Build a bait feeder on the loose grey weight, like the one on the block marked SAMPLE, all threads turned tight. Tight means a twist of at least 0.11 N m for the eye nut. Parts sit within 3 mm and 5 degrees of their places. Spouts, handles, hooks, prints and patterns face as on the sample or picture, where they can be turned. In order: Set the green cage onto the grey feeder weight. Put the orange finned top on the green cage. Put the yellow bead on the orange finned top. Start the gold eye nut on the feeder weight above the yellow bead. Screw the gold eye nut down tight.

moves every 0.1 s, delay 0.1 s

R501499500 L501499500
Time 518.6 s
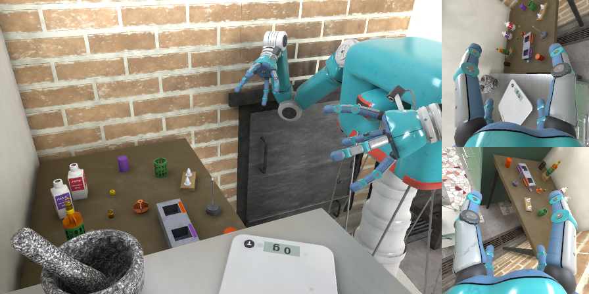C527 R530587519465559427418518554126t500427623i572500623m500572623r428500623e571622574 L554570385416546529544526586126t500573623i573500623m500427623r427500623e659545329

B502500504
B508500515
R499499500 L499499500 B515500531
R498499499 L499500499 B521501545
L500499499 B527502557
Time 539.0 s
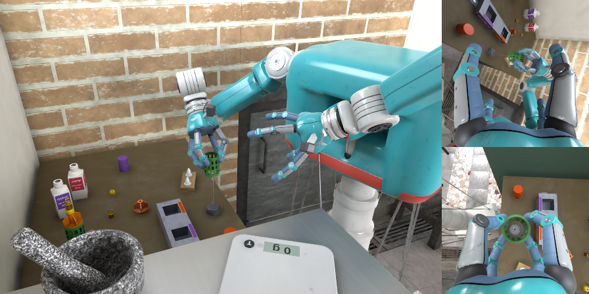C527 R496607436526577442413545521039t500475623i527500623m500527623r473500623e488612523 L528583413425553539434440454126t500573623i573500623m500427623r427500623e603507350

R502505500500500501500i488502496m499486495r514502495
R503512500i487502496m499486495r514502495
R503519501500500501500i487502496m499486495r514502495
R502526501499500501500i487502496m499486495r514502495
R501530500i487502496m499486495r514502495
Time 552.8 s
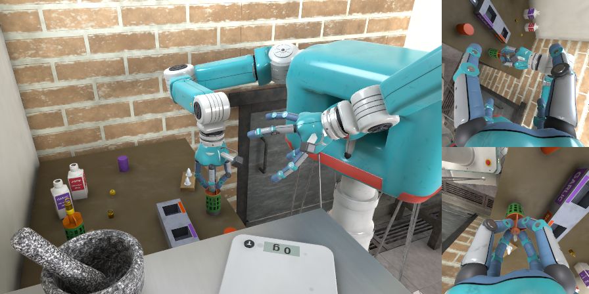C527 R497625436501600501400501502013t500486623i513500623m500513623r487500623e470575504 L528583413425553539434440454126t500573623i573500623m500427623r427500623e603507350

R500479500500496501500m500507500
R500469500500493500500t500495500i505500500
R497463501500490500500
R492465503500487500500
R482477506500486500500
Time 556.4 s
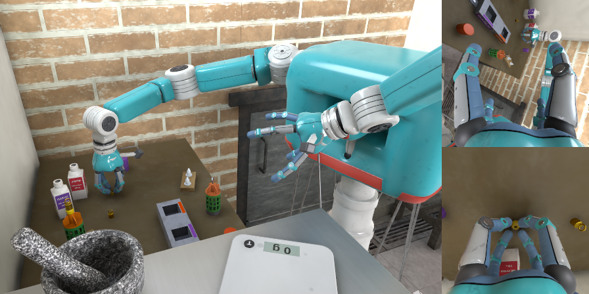C527 R423643455500600500445500417015t500484621i514500621m500513621r486500621e471577509 L528583413425553539434440454126t500573623i573500623m500427623r427500623e603507350

R500503501
Ri503500501r497500501
hold
R501498500
hold
Rt500505500i496500500m500496500r504500500
Rt500506500i495500500m500495500r505500500
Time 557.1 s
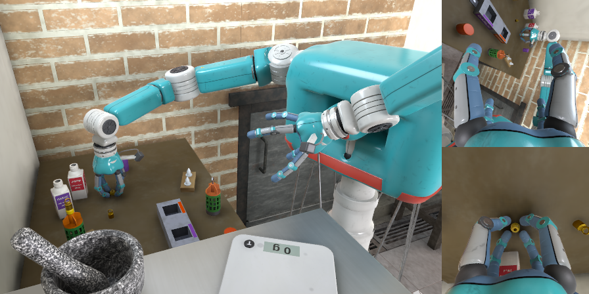C527 R423645455500600500445500417024t500481623i519500623m500519623r481500623e471578509 L528583413425553539434440454126t500573623i573500623m500427623r427500623e603507350

Rm500495500r505500500
Rt500506500i495500500m500495500r505500500
Rt500506500i495500500m500495500r505500500
Rt500506500i495500500m500495500r505500500
Rt500500499i495500499m500499499r501500499
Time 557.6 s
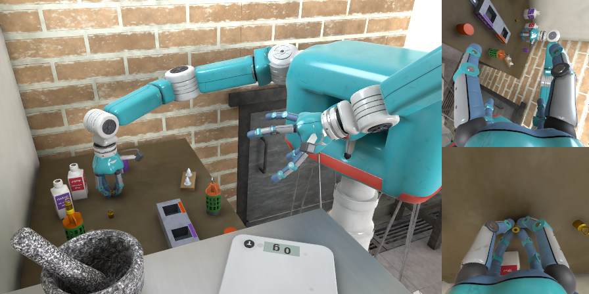C527 R423644455500600500445500417011t500489624i513500624m500514624r487500624e471578509 L528583413425553539434440454126t500573623i573500623m500427623r427500623e603507350

Rt500504497i495500497m500493496r506500497
Rt500508495i490500494m500488493r511500494
Rt500512494i487500492m500485492r515500492
hold
R502496500t500510495
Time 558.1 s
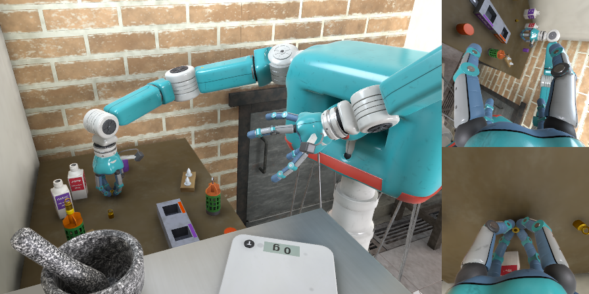C527 R423645455500600500445500417009t500490623i511500623m500513623r488500623e471578509 L528583413425553539434440454126t500573623i573500623m500427623r427500623e603507350

R504494500500498500500
R509490498500494500500
R516487495500491500500
R523484493500487500500
R527483492500483500500
